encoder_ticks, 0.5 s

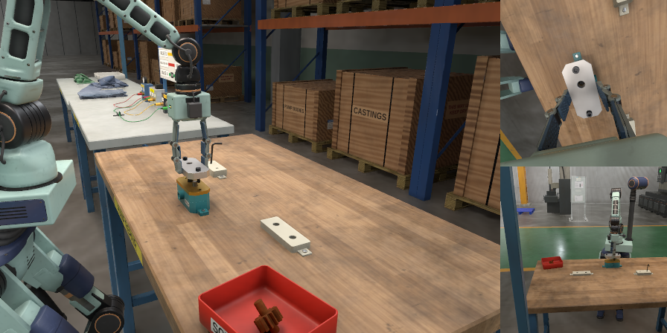R joints 22 12 22 117 -6 52 -103, 430 -19 116, 0 0 -100, 96 26 0, 58. Torso joints 324. Base. Camera 373 -1008 431, 20 93 -31, 98 -21 0
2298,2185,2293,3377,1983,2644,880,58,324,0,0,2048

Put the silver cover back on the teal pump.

2295,2197,2291,3385,1976,2624,886,48,324,0,0,2048
